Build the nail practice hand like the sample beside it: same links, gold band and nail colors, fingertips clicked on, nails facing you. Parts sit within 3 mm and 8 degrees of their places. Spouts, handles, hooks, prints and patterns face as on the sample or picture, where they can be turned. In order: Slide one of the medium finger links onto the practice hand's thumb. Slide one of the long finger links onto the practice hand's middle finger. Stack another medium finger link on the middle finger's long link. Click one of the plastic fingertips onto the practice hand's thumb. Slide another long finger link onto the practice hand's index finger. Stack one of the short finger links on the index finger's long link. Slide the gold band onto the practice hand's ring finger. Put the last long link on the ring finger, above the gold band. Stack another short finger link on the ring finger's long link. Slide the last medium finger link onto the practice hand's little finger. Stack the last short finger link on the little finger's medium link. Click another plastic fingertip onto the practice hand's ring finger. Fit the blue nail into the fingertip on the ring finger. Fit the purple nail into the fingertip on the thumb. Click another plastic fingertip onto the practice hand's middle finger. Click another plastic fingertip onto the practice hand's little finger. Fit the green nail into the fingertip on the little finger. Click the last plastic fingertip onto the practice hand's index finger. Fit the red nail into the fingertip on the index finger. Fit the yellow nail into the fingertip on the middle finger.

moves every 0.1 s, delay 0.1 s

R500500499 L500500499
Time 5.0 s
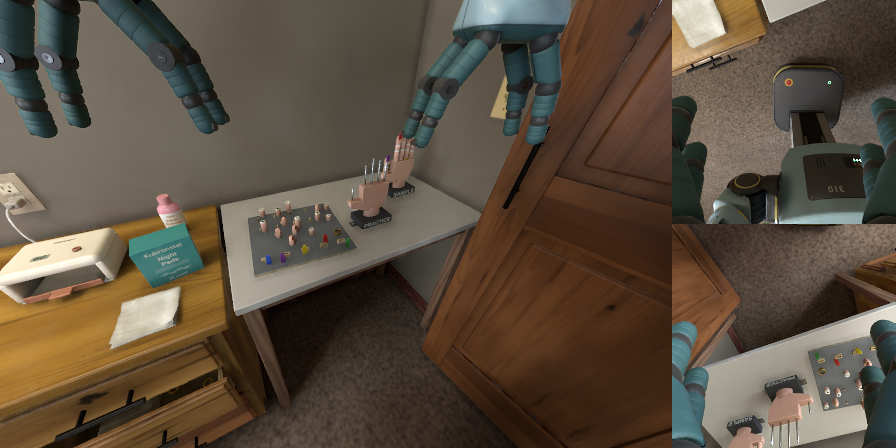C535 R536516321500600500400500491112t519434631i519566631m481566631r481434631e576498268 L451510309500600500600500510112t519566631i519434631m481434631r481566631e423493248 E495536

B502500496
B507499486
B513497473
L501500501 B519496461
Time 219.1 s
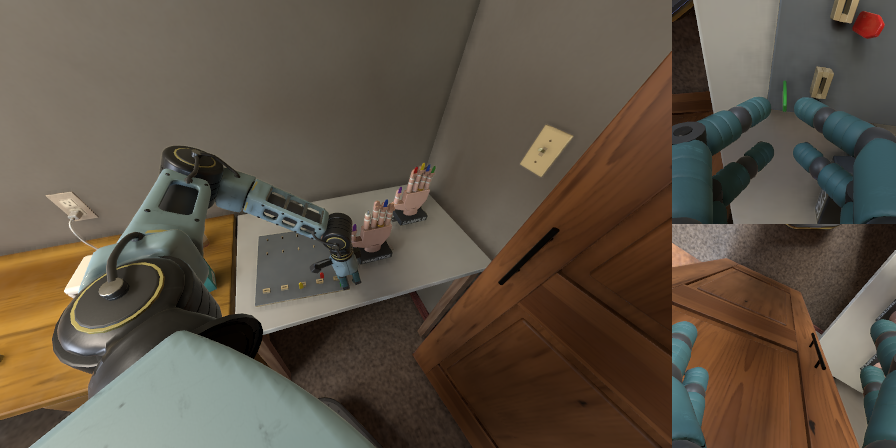C545 R588512269500600500423500563112t519434631i519566631m481566631r481434631e580495202 L505651342513599505466500594014t518514631i519484631m481485631r481515631e431559337 E539546

hold
Lt500502501r500501501
hold
L501499499
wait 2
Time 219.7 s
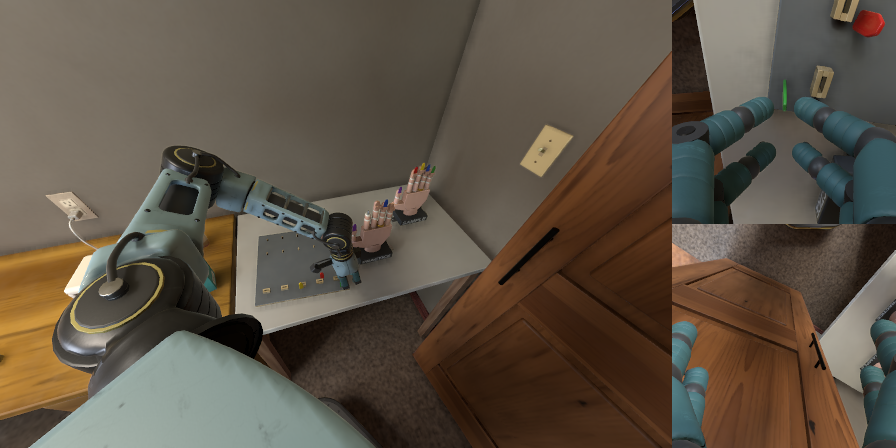C545 R588512269500600500423500563112t519434631i519566631m481566631r481434631e580495202 L505651342513599505466500594013t518514631i519485631m481486631r481514631e431559337 E539546

hold
L499501499t500494500i500504500m500505500r500495500
L499502499
Lt500494500i500504500m500505500r500495500
Lt500494500i500504500m500505500r500495500
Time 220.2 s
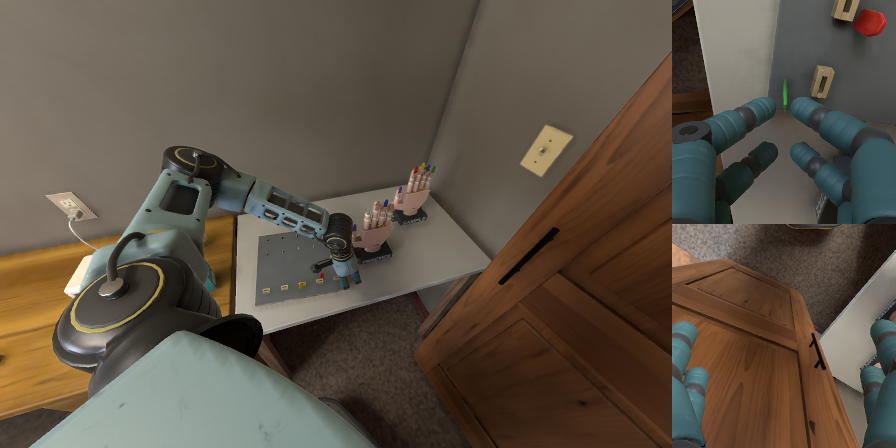C545 R588512269500600500423500563112t519434631i519566631m481566631r481434631e580495202 L505651342513599505466500594006t518511631i519488631m481489631r481511631e431559337 E539546

Li500504500m500505500r500495500
Li500504501r500495500
Lt500496498i500505498m500505498r500495498
Lt500491495i500514493m500513493r500487493
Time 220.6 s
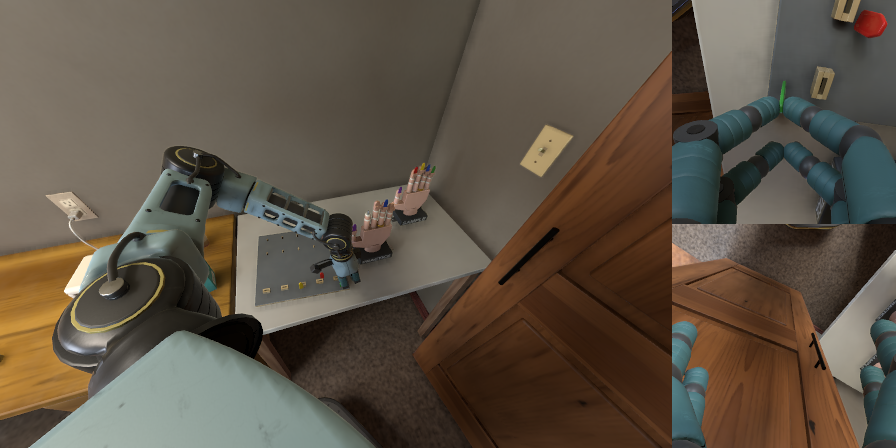C545 R588512269500600500423500563112t519434631i519566631m481566631r481434631e580495202 L505651342513599505466500594000t518506632i519490631m481493632r481507632e431559337 E539546

Lt500485491i500522487m500521487r500479487
L500499499t500485491i500523486m500522486r500478486
L500494499t500485492i500523487m500523486r500478487
L501486500m500522487
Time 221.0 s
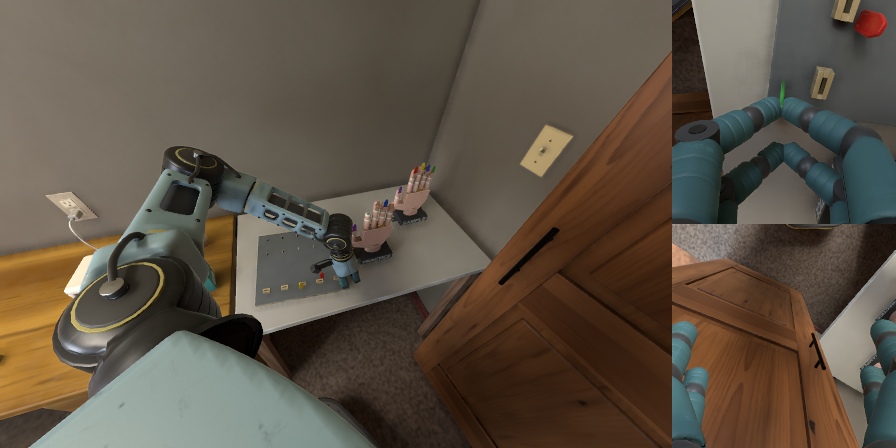C545 R588512269500600500423500563112t519434631i519566631m481566631r481434631e580495202 L505651342513599505466500594000t518505630i519492631m481495631r481505630e431559337 E539546

L503474502
L507463506e498487500
L513454511e502484502
L518448517e507482502
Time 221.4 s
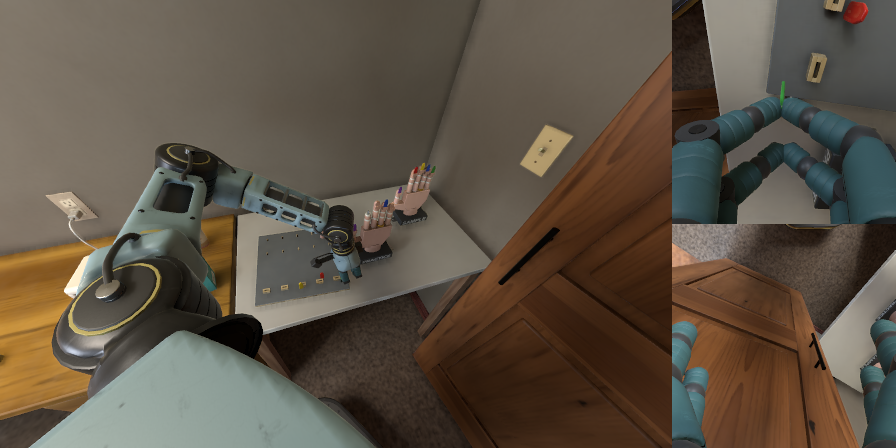C545 R588512269500600500423500563112t519434631i519566631m481566631r481434631e580495202 L506644343513599505465500594000t518505630i519492630m481495631r481505630e430557337 E539546

L522446520e513482504
L523445521
L524445522
L524446522
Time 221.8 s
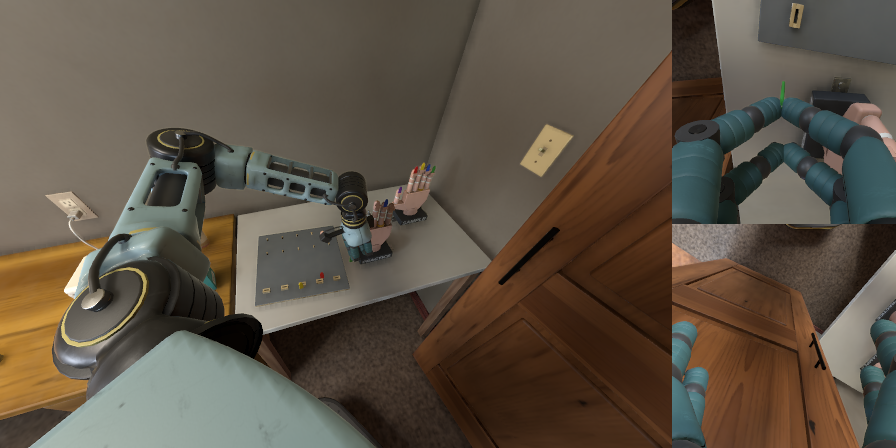C545 R588512269500600500423500563112t519434631i519566631m481566631r481434631e580495202 L513626350513599505466500594000t518505630i519492630m481495631r481505630e432550338 E539546

L523448521
L523451520
L524455522
L526459524
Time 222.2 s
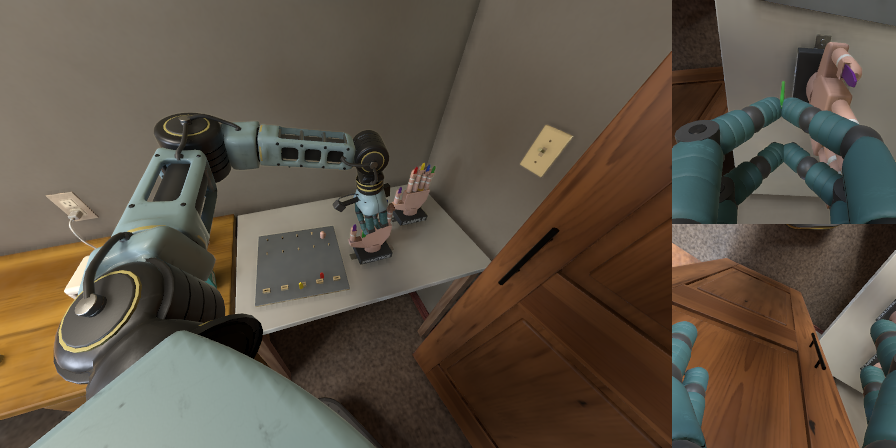C545 R588512269500600500423500563112t519434631i519566631m481566631r481434631e580495202 L521608357513599505466500594000t518505630i519492630m481495631r481505630e439545339 E539546

L529460527
L532461529
L532464530
L530471528
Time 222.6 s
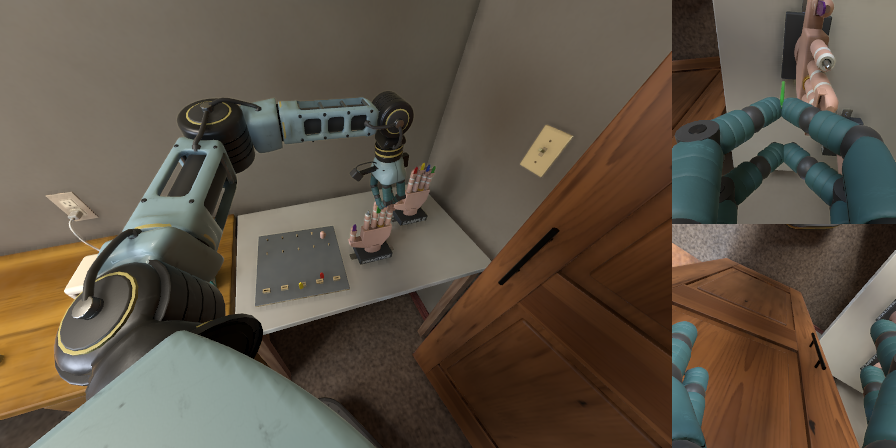C545 R588512269500600500423500563112t519434631i519566631m481566631r481434631e580495202 L531593367513599504466500594000t518505630i519492630m481495630r481505630e451540340 E539546

L525483523
L519497518
L512514512
L506526507
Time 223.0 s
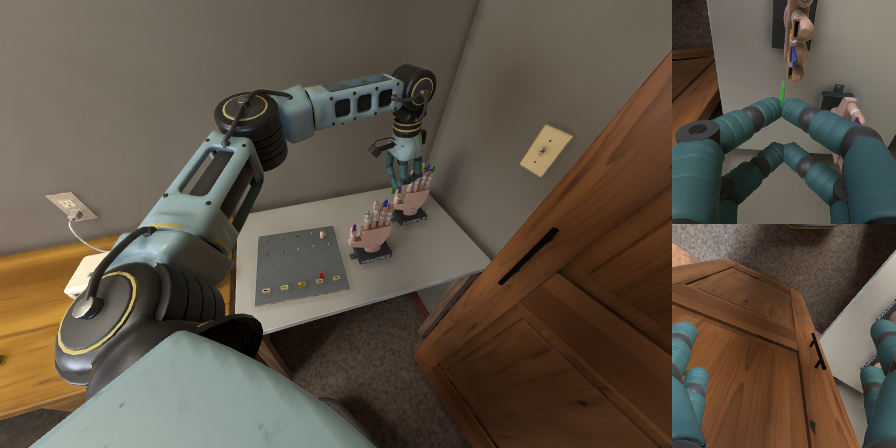C545 R588512269500600500423500563112t519434631i519566631m481566631r481434631e579495202 L540586376513599504466501594000t518505630i519492630m481495631r481505630e465539338 E539546

L502530502e504509501
L500526500
L499516499
hold
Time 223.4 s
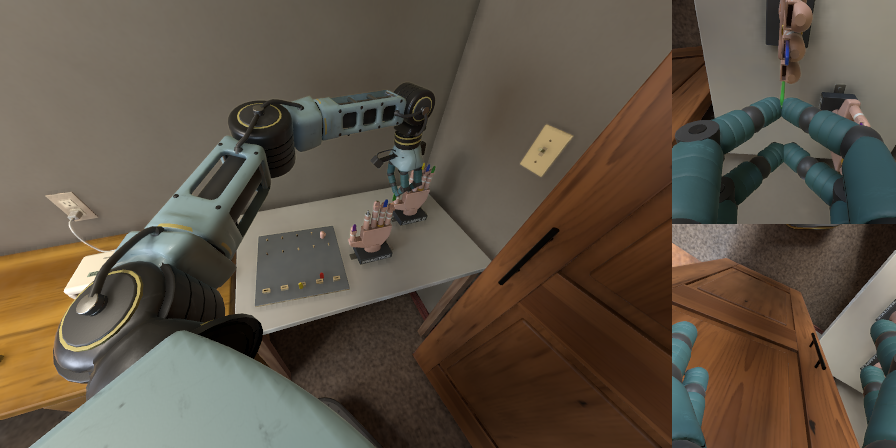C545 R588512269500600500423500563112t519434631i519566631m481566631r481434631e580495202 L542595378513599505466500594000t518505630i519492630m481495631r481505630e468542338 E539546

L499502499
hold
hold
hold
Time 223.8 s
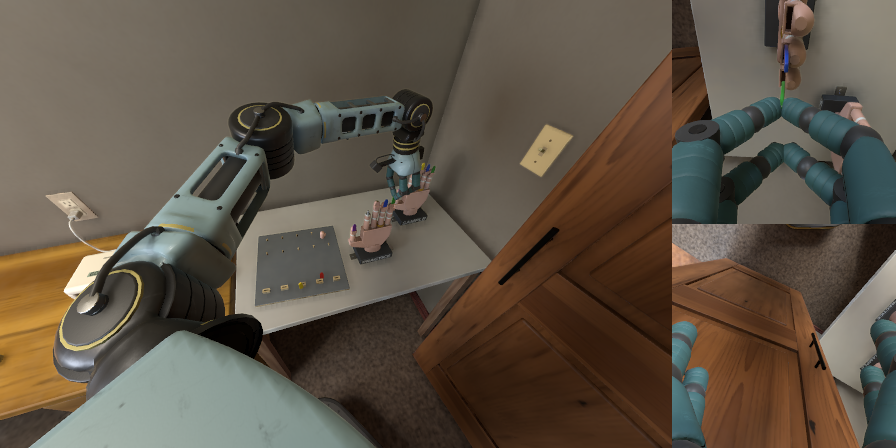C545 R588512269500600500423500563112t519434631i519566631m481566631r481434631e580495202 L542597378513599505466500594000t518505630i519492630m481495631r481505630e467542339 E539546

L500503499498504500500
L500507499497507500500
L499510499497506500500
L499510499
L499510499
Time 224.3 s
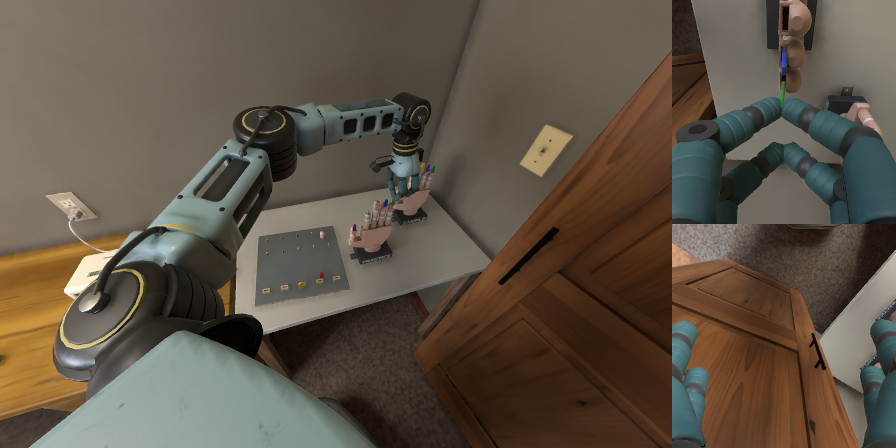C545 R588512269500600500423500563112t519434631i519566631m481566631r481434631e580495202 L542599378513599501471502596000t518505630i519492630m481495631r481505630e468544338 E539546

L499510500t500486493i500523486
L499510500
L500510501
hold
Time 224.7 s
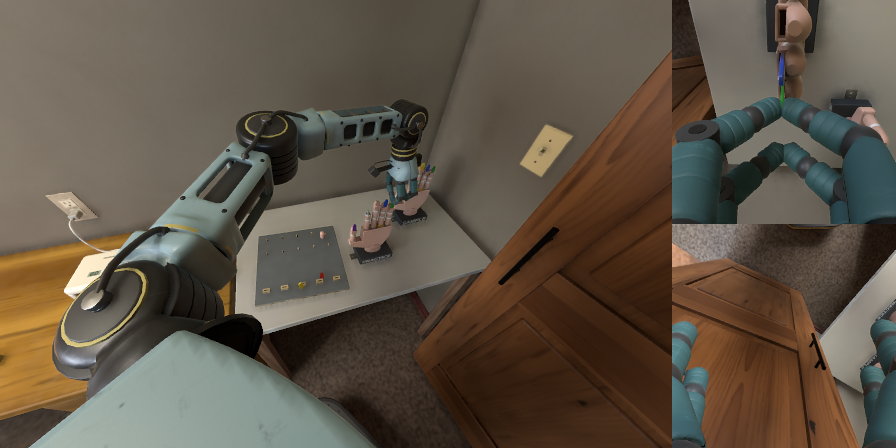C545 R588512269500600500423500563112t519434631i519566631m481566631r481434631e580495202 L542603378513599501472503596000t518505630i519492630m481495631r481505630e469545339 E539546

L500506501
hold
hold
hold
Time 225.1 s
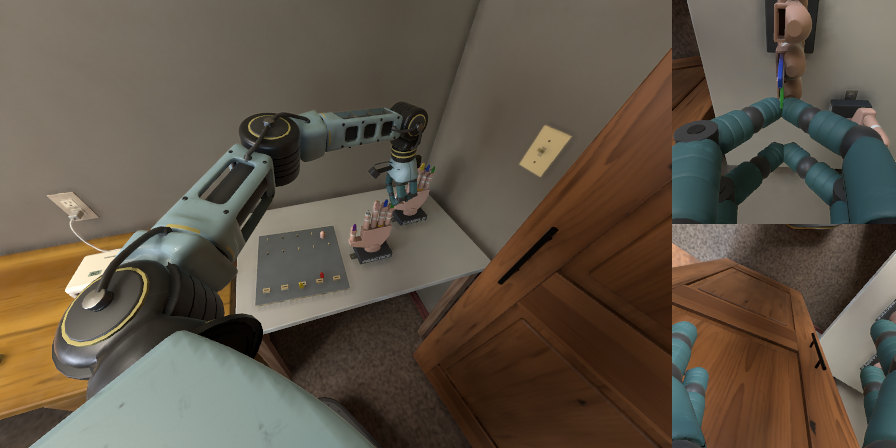C545 R588512269500600500423500563112t519434631i519566631m481566631r481434631e580495203 L543603379513599501472503596000t518504630i519492630m481495631r481505630e470546339 E539546

L499502499t500493497i500512494m500512494r500489494
L499499499500501499500t500501500i500501500m500501500r500501500
L499499499t500502500i500498500m500498500r500502500
L499498498t500504500i500496500m500496500r500504500
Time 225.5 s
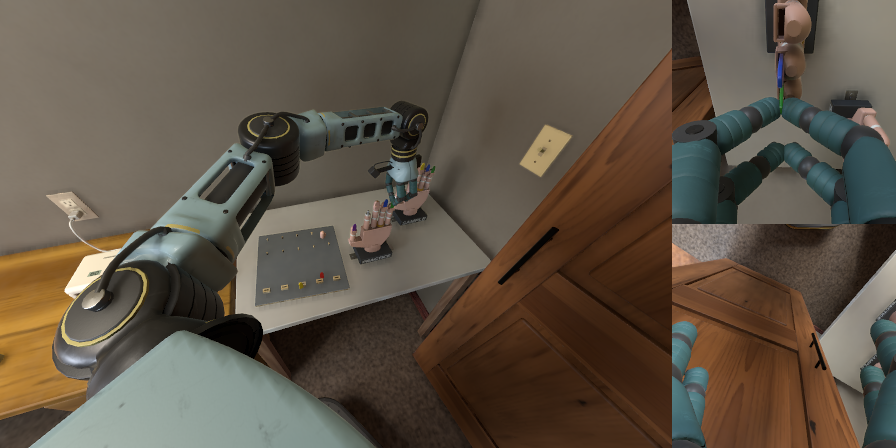C545 R588512269499600500423500563112t519434631i519566631m481566631r481434631e580495203 L542603378513599500472503596000t518506630i519491630m481494631r481507631e469546339 E539546

L499492498t500511500i500489500m500489500r500509500
L499483498t500518500i500483500m500486500r500513500
L498472499t500513500i500489500m500487500r500512500
L496466499500501500500t500507500i500496500
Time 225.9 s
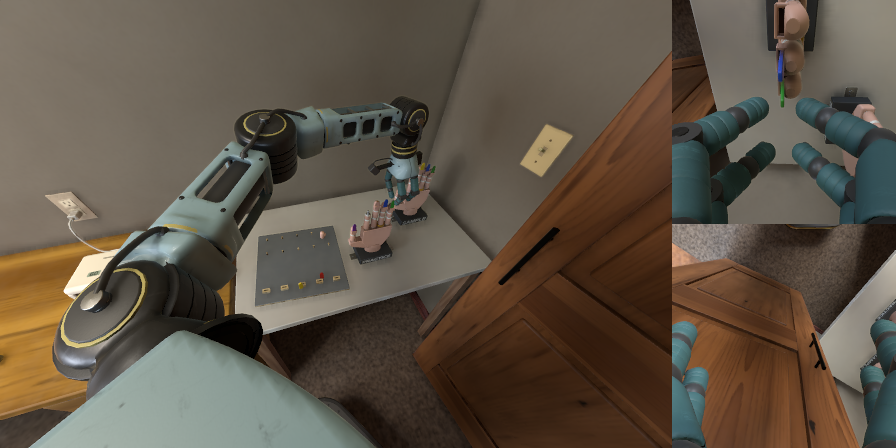C545 R588512269500600500423500563112t519434631i519566631m481566631r481434631e580495202 L542600378514599500473503596023t518519631i519479630m481484631r481516631e468545339 E539546

L489471501500503500500r500504500
L480481503501506499500i500501501
L467493506501512498500
L455500508501517497500
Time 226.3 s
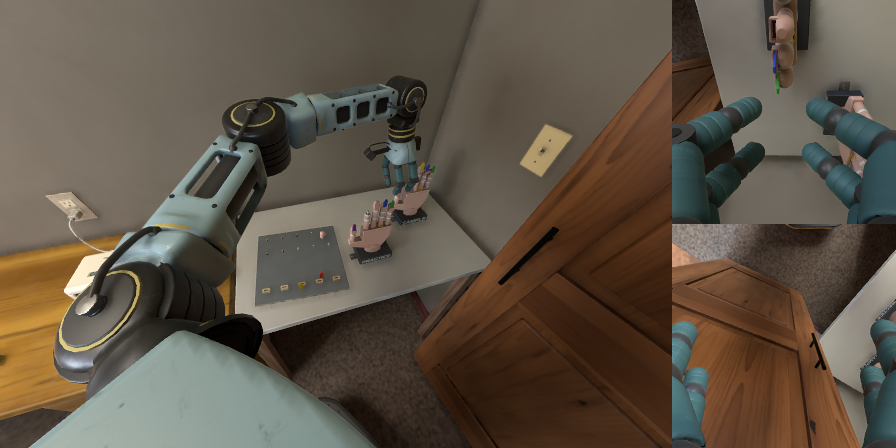C545 R588512269499600500423500563112t519434631i519566631m481566631r481434631e579495202 L538591379514599500477503597028t518522631i519478631m481478631r481522631e465541339 E539546

L449506509501520497500
L450510508501520497500
L458515506500518498500
L467521505500517498500
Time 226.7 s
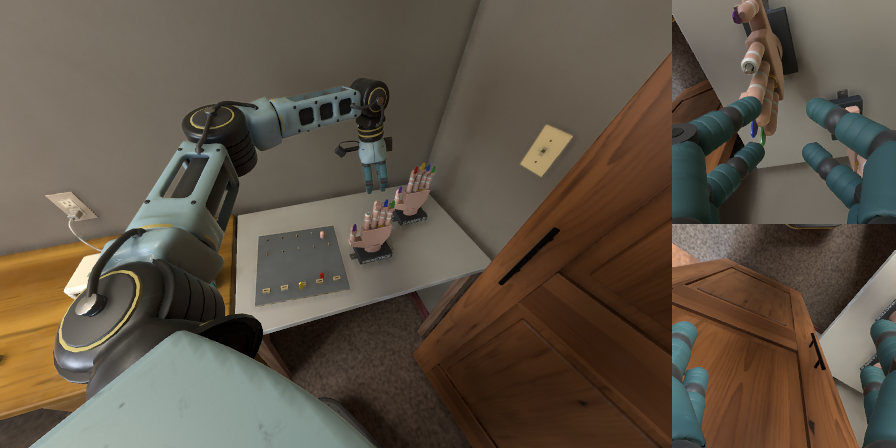C545 R588512269499600500423500563112t519434631i519566631m481566631r481434631e580495202 L522593382518598498500502600028t518522631i519477631m481478631r481522631e450543340 E539546

L471531504500518498500
L471541504500520497500
L468547504500522497500
L467549504500523496500
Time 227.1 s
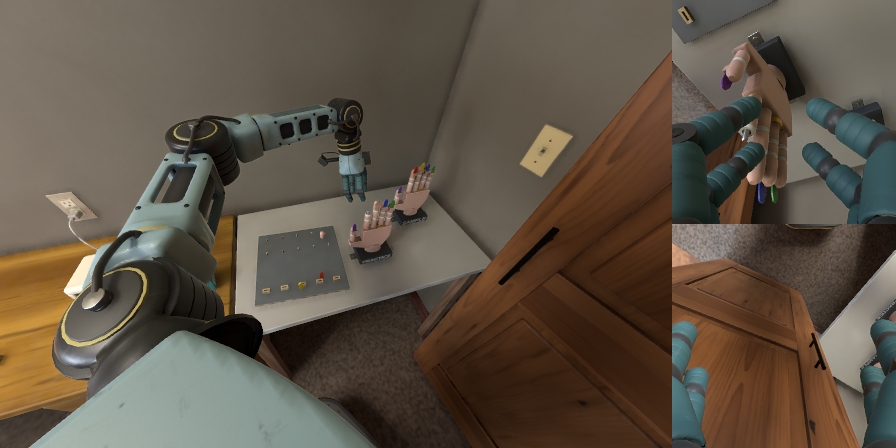C545 R588512269499600500423500563112t519434631i519566631m481566631r481434631e580495202 L511605384520598493523502597028t518522631i519477631m481478631r481522631e441548340 E539546

L467549504500524496500
L467549504500524496500
R500500498 L467549505499524497500
L467550505499523497500
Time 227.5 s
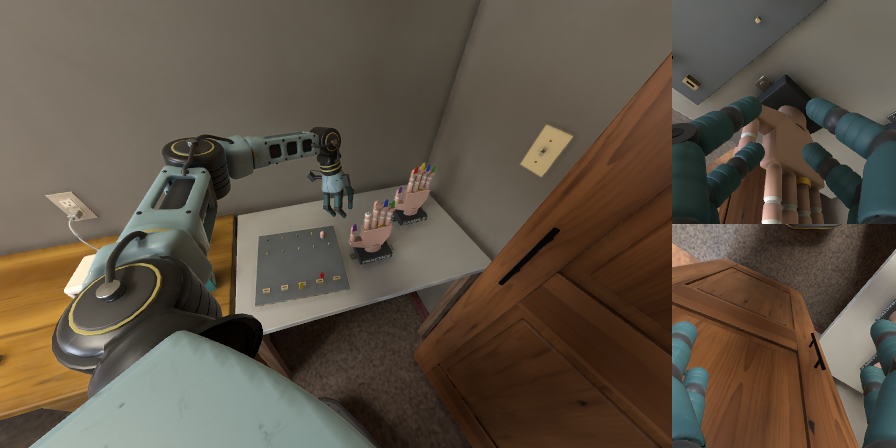C545 R588512269500600500423500563112t519434631i519566631m481566631r481434631e580495202 L500623386522597486550501587028t518522631i519477631m481478631r481522631e436555339 E539546

L468550504499522497500e507518501
L471549504499520497500
L479542503500515498500
L487532501500509499500
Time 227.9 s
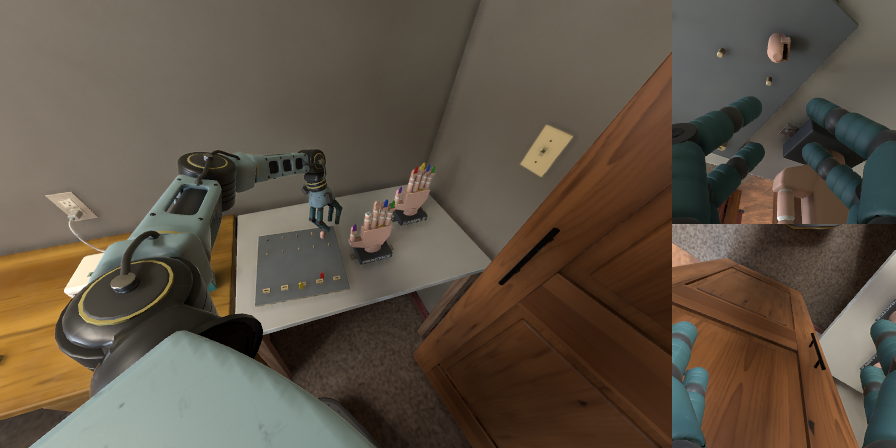C545 R588512269500600500423500563112t519434631i519566631m481566631r481434631e580495202 L489640388522595478570500571028t518522631i519477631m481478631r481522631e437562338 E539546

L494519500
hold
hold
hold
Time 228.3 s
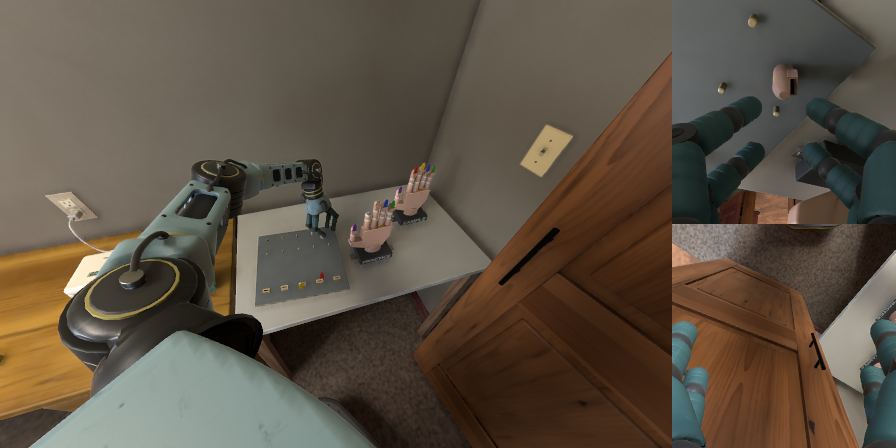C545 R588512269500600500423500563112t519434631i519566631m481566631r481434631e580495202 L487647388521595477574500567028t518522631i519477631m481478631r481522631e440566338 E539546

hold
L500505498
L501512498
L501516498
L501516499
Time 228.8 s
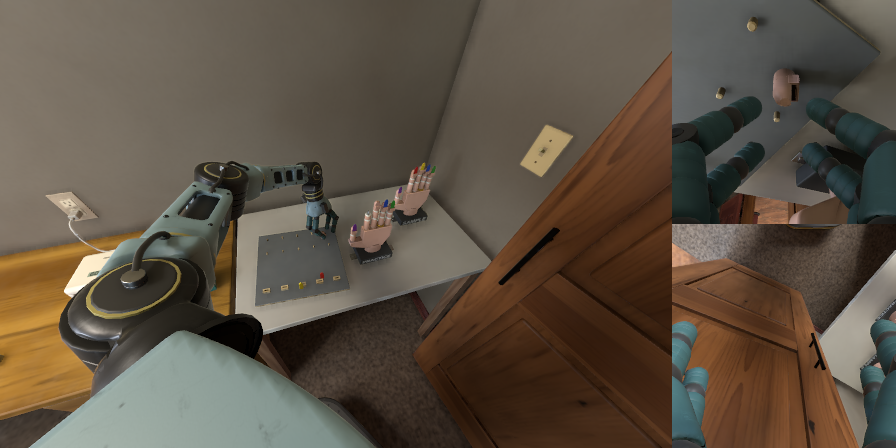C545 R588512269500600500423500563112t519434631i519566631m481566631r481434631e580495202 L487650388521595477574500567028t518522631i519477631m481478631r481522631e441567338 E539546

L500511499
hold
hold
hold
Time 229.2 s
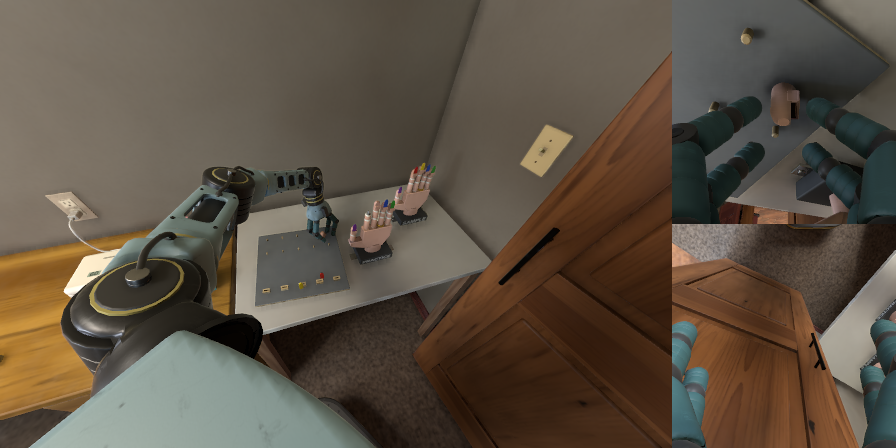C545 R588512269500600500423500563112t519434631i519566631m481566631r481434631e580495202 L487654388521595477574500567028t518522631i519477631m481478631r481522631e443569338 E539546

hold
hold
hold
L501498498
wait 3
L500500498t500496501i500506500m500505500r500495500
L500501498
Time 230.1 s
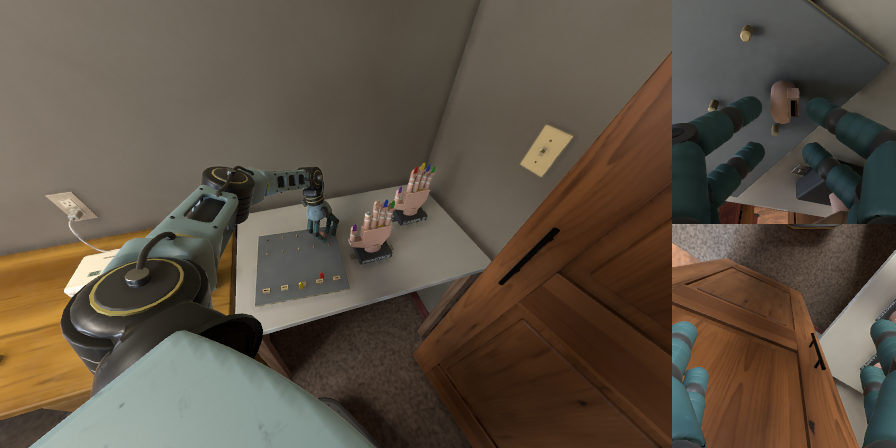C545 R588512269500600500423500563112t519434631i519566631m481566631r481434631e580495202 L487653388521595477574500567028t518522631i519478631m481478631r481522631e443569338 E539546

Lt500496500
L500500499t500495500i500506500m500505500r500495500
Lt500494500i500506500m500505500r500496500
Lr500496500
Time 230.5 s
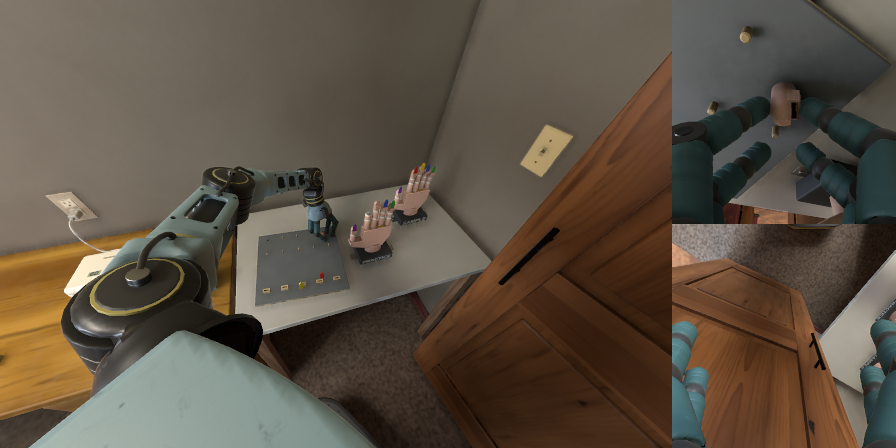C545 R588512269500600500423500563112t519434631i519566631m481566631r481434631e580495202 L487654388521595477574500567017t518517631i519484631m481484631r481516631e443570338 E539546

Lt500501499i500500499m500505500r500496500
Lt500501499m500505500r500496500
Lr500496500
Lm500505500r500496500
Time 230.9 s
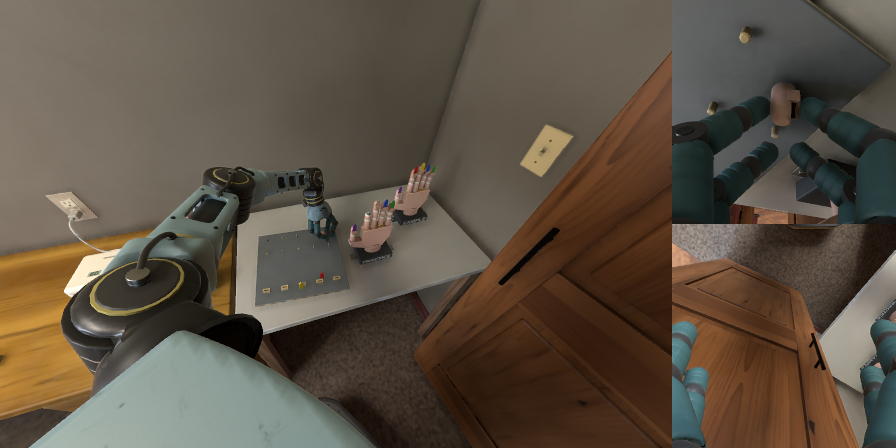C545 R588512269500600500423500563112t519434631i519566631m481566631r481434631e580495202 L487654388521595477574500567017t518517631i519483631m481489631r481512631e443570338 E539546

Lm500505500r500496500
Lm500505500r500496500
Lm500504500r500495500
L500498498t500495498i500507498m500506497r500494497
L500493498t500486494i500521490m500520488r500480488
